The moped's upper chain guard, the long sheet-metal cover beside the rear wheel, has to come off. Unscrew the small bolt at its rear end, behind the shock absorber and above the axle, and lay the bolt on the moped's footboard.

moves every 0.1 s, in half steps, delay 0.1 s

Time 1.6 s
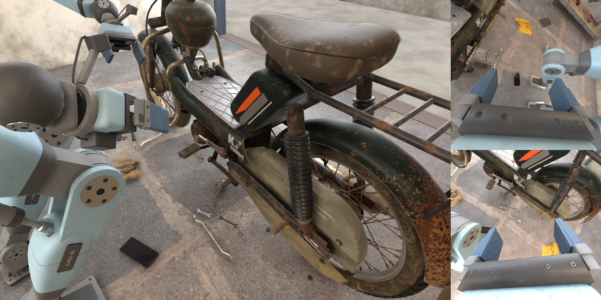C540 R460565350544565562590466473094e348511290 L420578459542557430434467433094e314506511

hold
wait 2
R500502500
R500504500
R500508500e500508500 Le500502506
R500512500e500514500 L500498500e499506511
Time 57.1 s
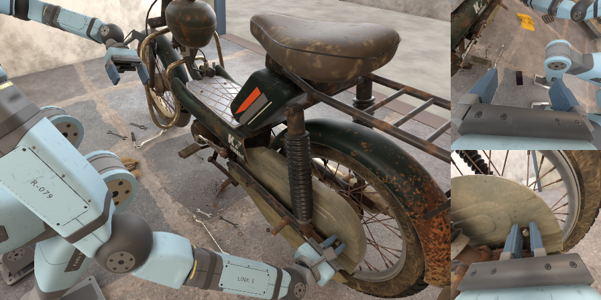C540 R569663353581501559558511419016e450606320 L420596459542557430434467433094e311553531

hold
R500500500515500508500
R499498498536500523500
R499498498555500539500
R500500500573500552500
R501502502583500560500
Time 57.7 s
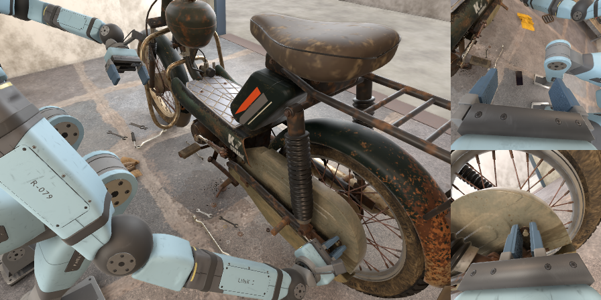C540 R569663353581500559549556433016e450605318 L420596459542557430434467433094e311553531

R502500501586500561500
R502498499586500561500
R500500500586500561500
R498500501586500561500
R500500500586500561500
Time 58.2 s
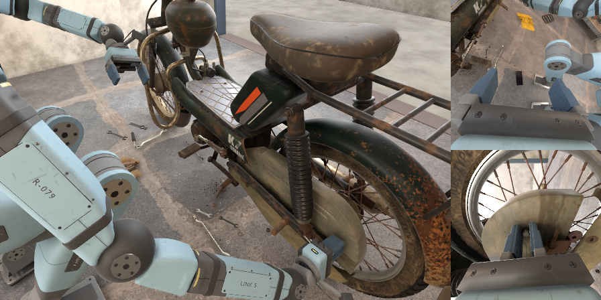C540 R569663353581500559499600502016e452603314 L420596459542557430434467433094e311553531

R502500499586500561500
R500500500586500561500
R500500500586498561500
R500500500586498561500
R500500500586500561500
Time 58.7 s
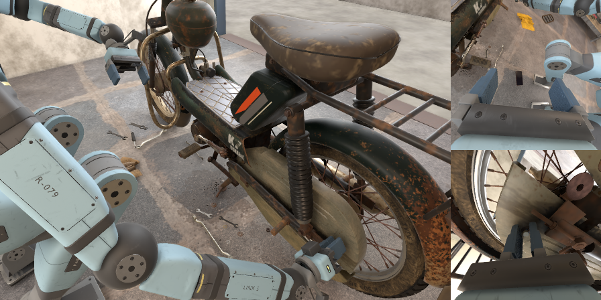C540 R569663353581500559447543573016e455601311 L420596459542557430434467433094e311553531

R500500500586500561500
R500500500586500561500
R500500500586500561500
R500500500586500561500
R500500500586498561500
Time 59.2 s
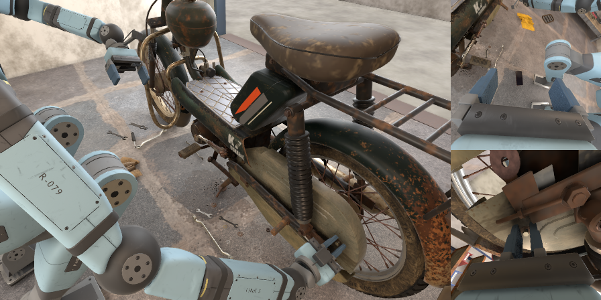C540 R569663353581500558450447569016e457599308 L420596459542557430434467433094e311553531

R500500500586498561500
R500500500586500561500
R500500500586500561500
R500500500586500561500
R500500500586500561500
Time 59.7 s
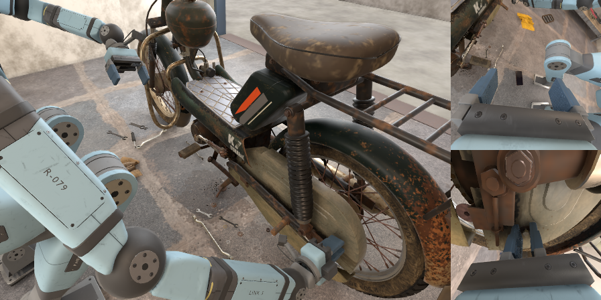C540 R569663353581500558493401509016e459597306 L420596459542557430434467433094e311553531

R501500502586498561500
R500498500575498554500
R500500500558500542500
R500502500534500526500
hold
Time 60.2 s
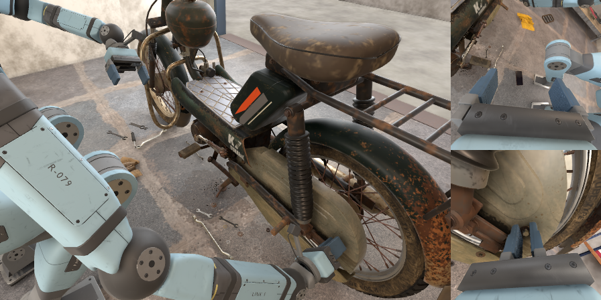C540 R569663353581500559535419452016e462595305 L420596459542557430434467433094e311553531

R500500500502500501500
R500500500500500500490
R500500500
hold
hold
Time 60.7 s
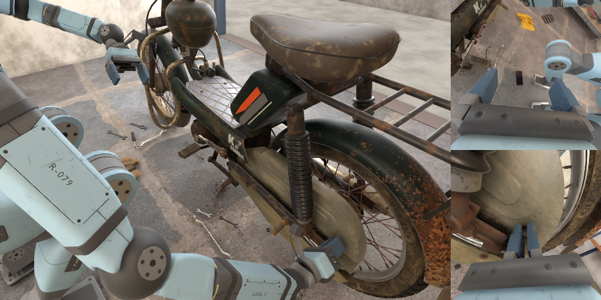C540 R569663353581500559535420451009e462595305 L420596459542557430434467433094e311553531

hold
R500500500489500491497
R500500500471500479500
R500500500448500465500
R500500500428500450500
R500500500417500440500
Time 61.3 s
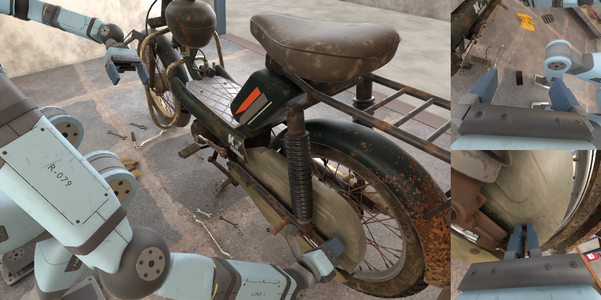C540 R569663353581500559511402485008e460596305 L420596459542557430434467433094e311553531

R500500500414500439500
R500500500414500439500
R500500500414500437500
R500500500414500437500
R500500500414502439500
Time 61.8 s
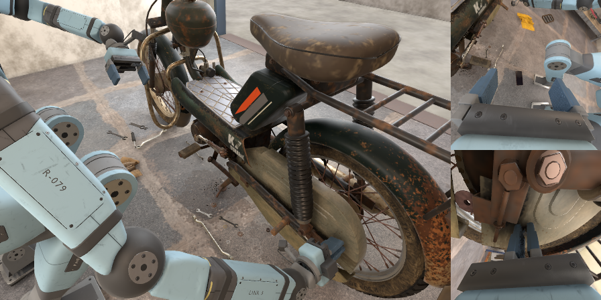C540 R569663353581499559461425553008e458598307 L420596459542557430434467433094e311553531

R500500500414502439500
R500500500414500439500
R500500500414500439500
R500500500414502439500
R500500500414502437500
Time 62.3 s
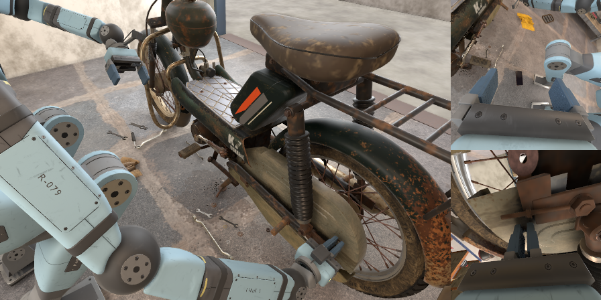C540 R569663353581500559442515580008e455601310 L420596459542557430434467433094e311553531

R500500500414500437500
R502500499414500439500
R502500499414502439500
R502500499414502437500
R501500498414500437500
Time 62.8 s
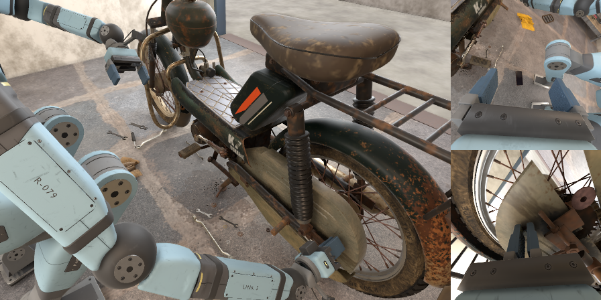C540 R569663353581500559476592532008e453603313 L420596459542557430434467433094e311553531

R501500498414500439500
R501500498414502439500
R501500498416502437500
R499500498416500437500
R499498498414500439500
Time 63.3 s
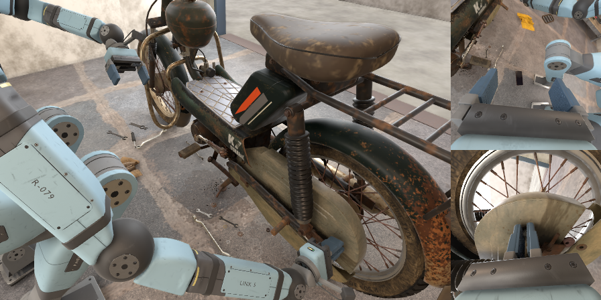C540 R569663353581500559538577448008e451604317 L420596459542557430434467433094e311553531

R499498496414502439500
R497498497427500446500
R497498497444500458500
R496498495466500474500
R496498495487500489500
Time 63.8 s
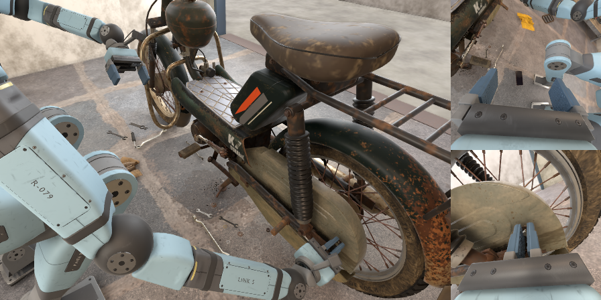C540 R569663353581500559558516420008e450606320 L421596459542557430434467433094e311553531

hold
hold
R500498500500500500500
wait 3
R500498500500500500508
hold
hold
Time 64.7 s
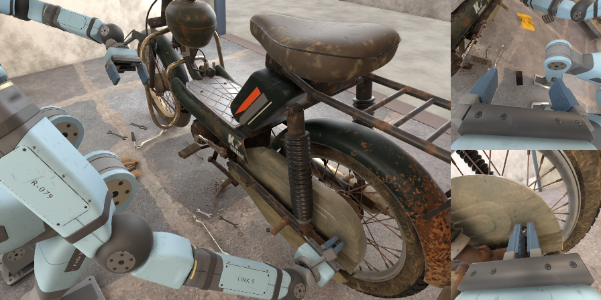C540 R569663353581501559558511420009e450606320 L421596459542557430434467433094e311553531

hold
R500502500502500501500
R499502498520500513500
R499500498541500528500
R500500500560500543500
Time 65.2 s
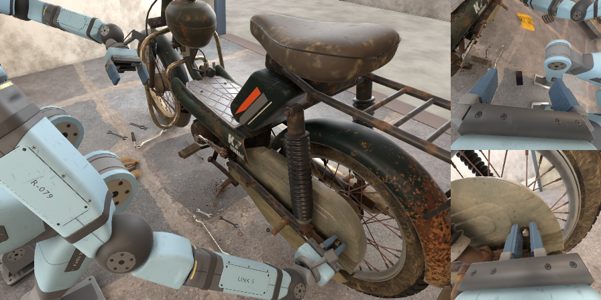C540 R569663353581500559556529423016e450605319 L420596459542557430434467433094e311553531

R501500502576500555500
R501500502583500560500
R501500502586500561500
R502500499586500561500
R500500500586500561500
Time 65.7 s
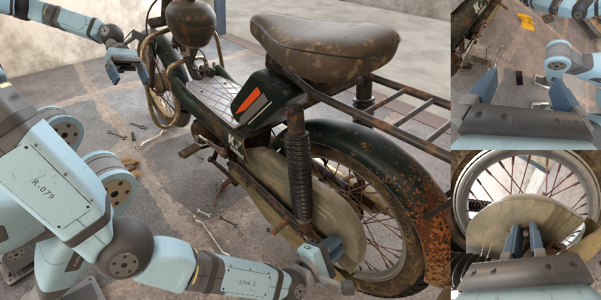C540 R569663353581500559524591467016e452604316 L420596459542557430434467433094e311553531

R500500500586500563500
R500500500586500561500
R500498500586500561500
R500500500586500561500
R500500500586500561500
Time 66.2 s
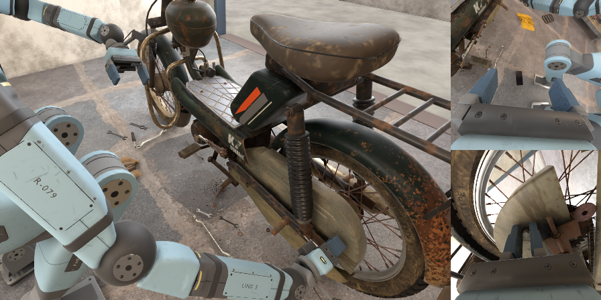C540 R569663353581500559468584545016e454602312 L420596459542557430434467433094e311553531

R500500500586500561500
R500500500586498561500
R500500500586498561500
R500500500586500561500
R500500500586500561500
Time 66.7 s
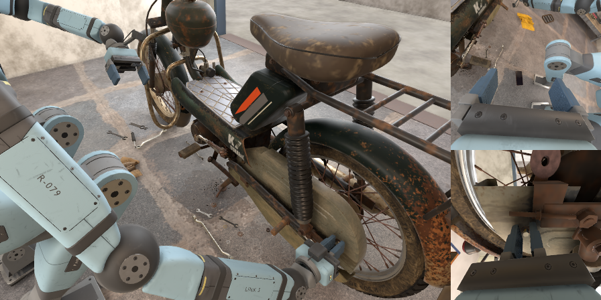C540 R569663353581500559441499581016e456600309 L420596459542557430434467433094e311553531

R500500500586500561500
R500500500586500561500
R500500500586498561500
R500500500586498561500
R499500498586500561500
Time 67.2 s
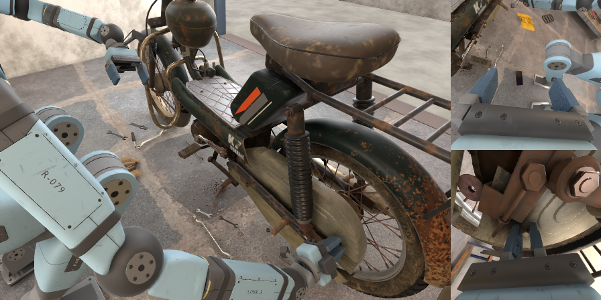C540 R569663353581500559474410535016e459598307 L420596459542557430434467433094e311553531

R500500500586500563500
R500500500586500561500
R502498499583500560500
R502500499570500549500
R501500502552500535500
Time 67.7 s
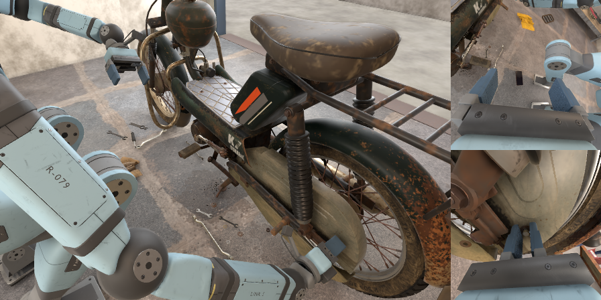C540 R569663353581500559524409467016e461595305 L420596459542557430434467433094e311553531

R499500502529500521500
hold
R500500500
R500500500500500500490
R500500500
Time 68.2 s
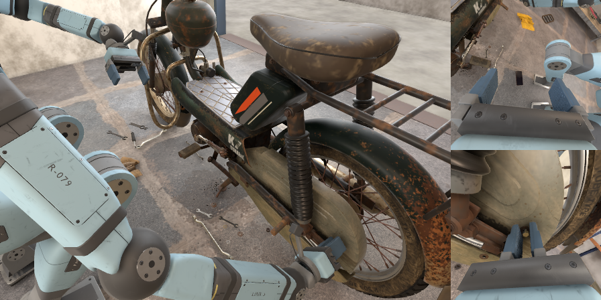C540 R569663353581500558535420451016e461595304 L420596459542557430434467433094e311553531

hold
hold
R500500500498500499500
R500500500482500488497
R500500500466500474500
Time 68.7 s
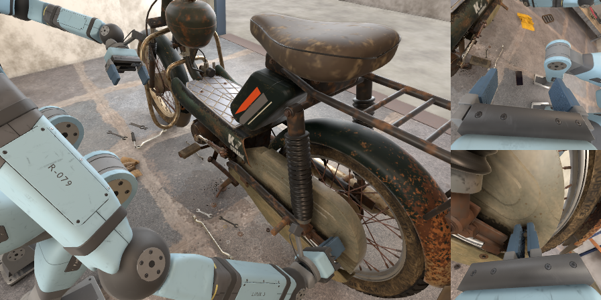C540 R569663353581500559532416455008e461595305 L420596459542557430434467433094e311553531

R500500500445500459500
R500500500427500448500
R499500498420500444500
R499500498417500442500
R499500498417500442500
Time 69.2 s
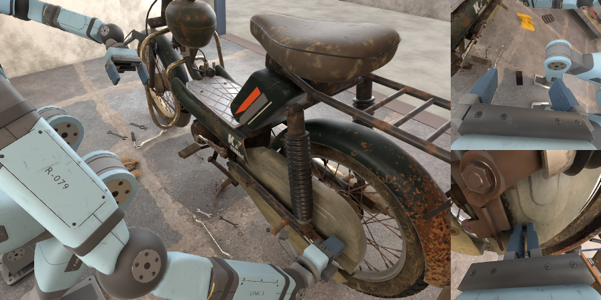C540 R569663353581500559486403518008e459597306 L420596459542557430434467433094e311553531

R500500500417500440500
R500500500417500440500
R500500500417502442500
R499500498419502442500
R500500500417500440500
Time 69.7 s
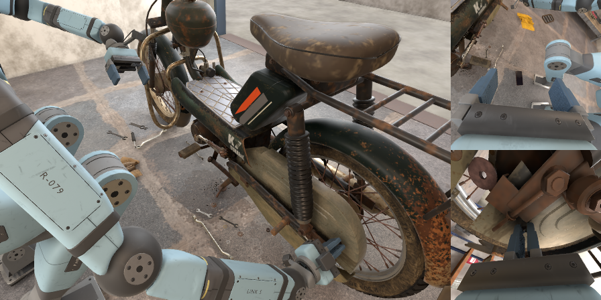C540 R569663353581500559445463575008e457599308 L421596459542557430434467433094e311553531

R502498499417500440500
R500498500417500442500
R500498500419500442500
R500498500419500440500
R500498500419500440500
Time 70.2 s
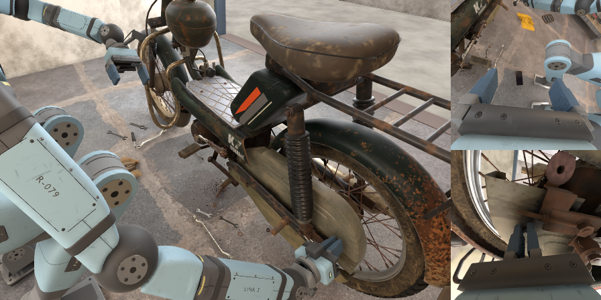C540 R569663353581500559451555567008e454601311 L421596459542557430434467433094e311553531

R499498498419500440500
R498498499419500440500
R498498499419502442500
R498498499435502452500
R498498499453500465500
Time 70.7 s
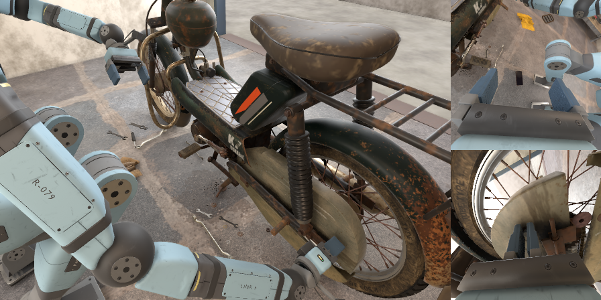C540 R569663353581500559495600506008e452604313 L421596459542557430434467433094e311553531

R498498499474500480500
R500498500492500492500
R500498500
hold
R500498500500500500500
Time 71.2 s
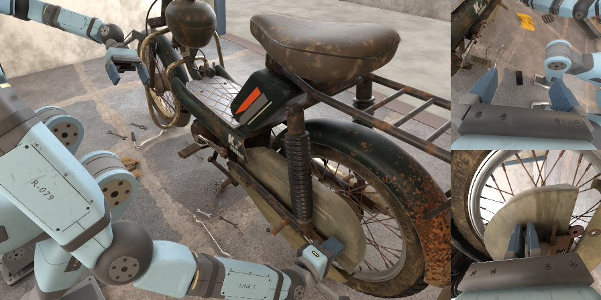C540 R569663352581500559504600494008e451604314 L421596459542557430434467433094e311553531

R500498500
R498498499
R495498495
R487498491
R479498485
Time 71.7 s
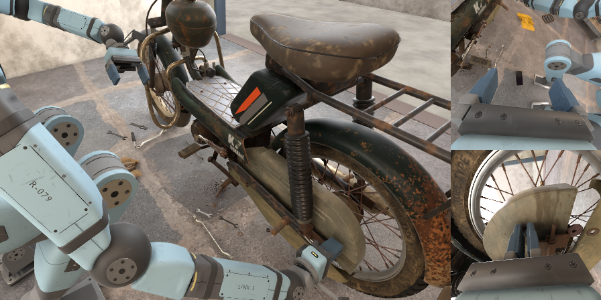C540 R567663351581500559504600494008e450604312 L421596459542557430434467433094e311553531

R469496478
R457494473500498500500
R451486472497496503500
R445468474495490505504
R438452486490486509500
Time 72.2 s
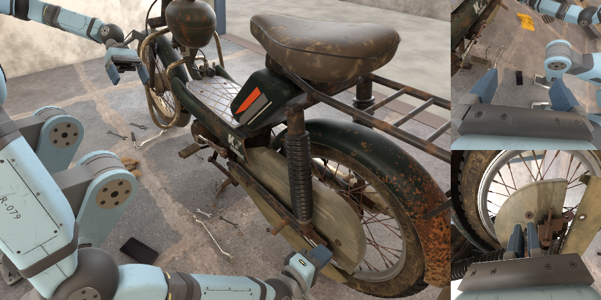C540 R556659344579504561502600492010e436605297 L421596459542557430434467433094e311553531

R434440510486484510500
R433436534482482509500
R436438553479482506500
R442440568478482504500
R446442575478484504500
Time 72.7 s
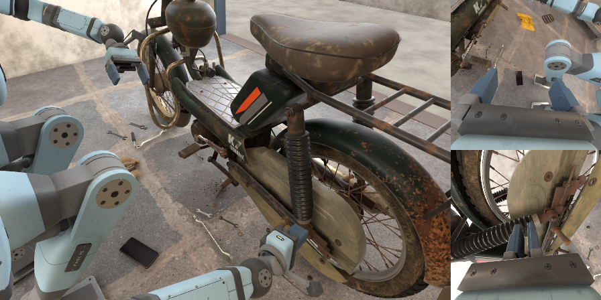C540 R538643354568521570497597474010e429594272 L420596459542557430434467433094e311553531

R446444575476484505500
R446446575476484505500
R449448577478484502500
R449450579477484500500
R448452581477484500500
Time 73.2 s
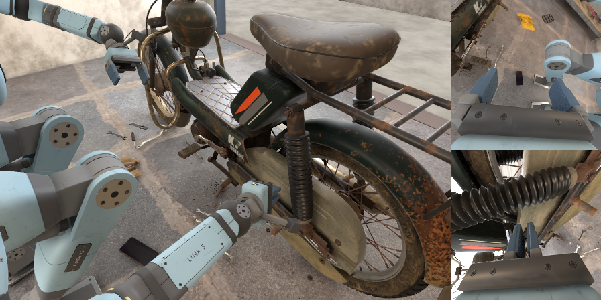C540 R523628375557539573500588453009e447576262 L420596459542557430434467433094e311553531

R449456583477482498500
R451460584476482496500e594450532
R454464586476482494500
R452468588477482492500
R453472590478480489500
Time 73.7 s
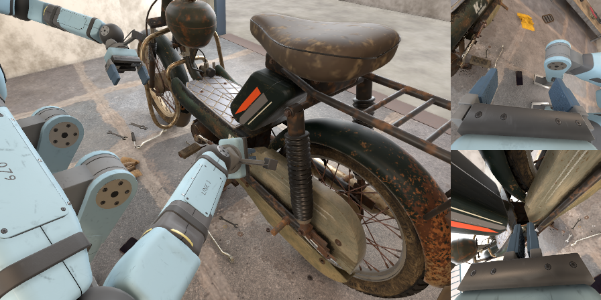C540 R509618399548552570512575435009e471565271 L420596459542557430434467433094e311553531

R453474592478480488500
R456478594478480488500
R456482595477480486500
R457486597479480483500
R457488597481480483500
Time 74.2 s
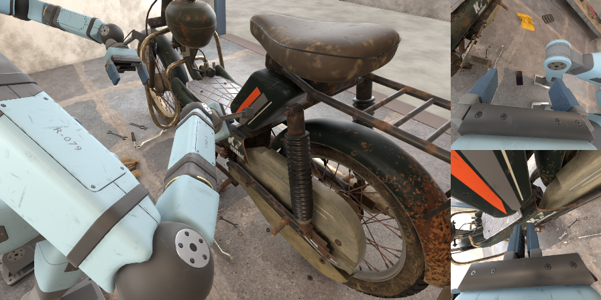C540 R496613424543561567535557426009e481573294 L420596459542557430434467433094e311553531

R457490597481480485500
R459490597479480483500e511532607
R459490599479480483500
R464492600479480483500
R472496599479478483500
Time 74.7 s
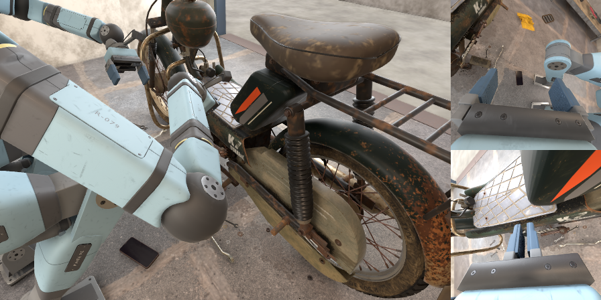C540 R484610454541567562559532426009e484580324 L420596459542557430434467433094e311553531

R483500600479478483500
R495506601477478484500
R509512599477478486500
R530520591478478488500
R541528580480480489500
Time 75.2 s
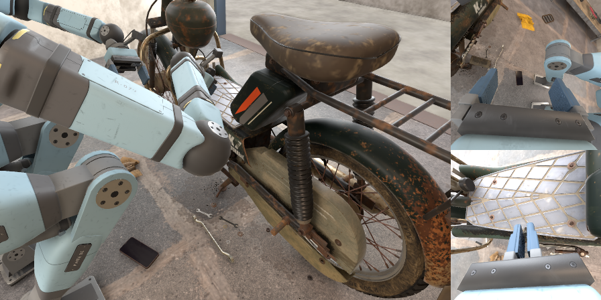C540 R486613479539574555575509435009e485575355 L420596459542557430434467433094e311553531

R539534564486484494500
R533538545491490496500
R525540528495494497500
R517536516
R510526507
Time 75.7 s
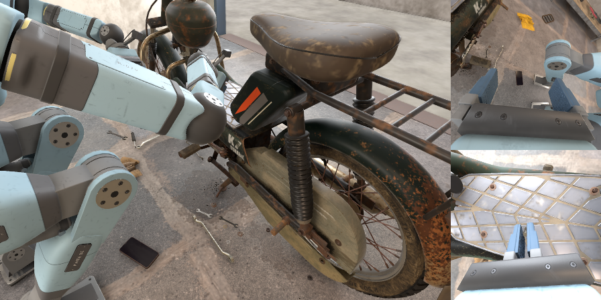C540 R493622491537577552581500442009e483573368 L420596459542557430434467433094e311553531

R505514503500500500500
hold
hold
R500502500
R500504500
R500508500
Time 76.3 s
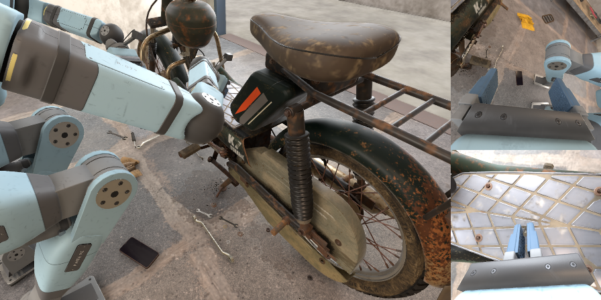C540 R494625491537577552581500442009e482573368 L420596459542557430434467433094e311553531

R500510500
R500510500
R500510500
R500510500
R500510500
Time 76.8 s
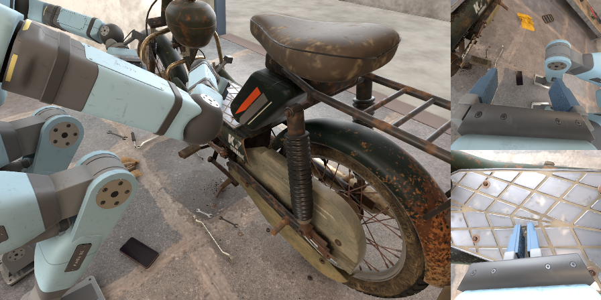C540 R494627491537577552581500442009e481574369 L420596459542557430434467433094e311553531

R502510499
R502512499
R500512500
R500500500
hold
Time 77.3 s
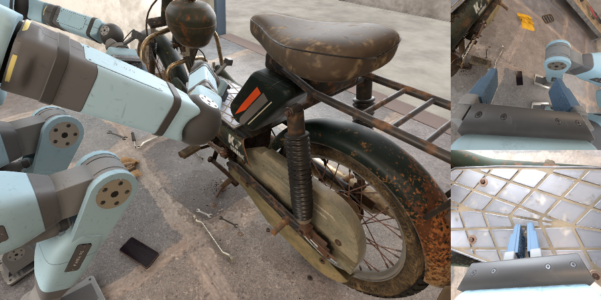C540 R494629491538576552581500442009e481575369 L420596459542557430434467433094e311553531

hold
hold
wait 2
R500500500500500500510
R499500498500500500507
hold
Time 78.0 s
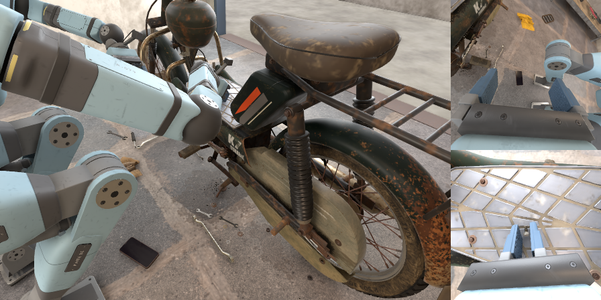C540 R494629491537577552581500442019e481575369 L420596459542557430434467433094e311553531

R500500500
R500498500
R500492500
R499484498
R496470495
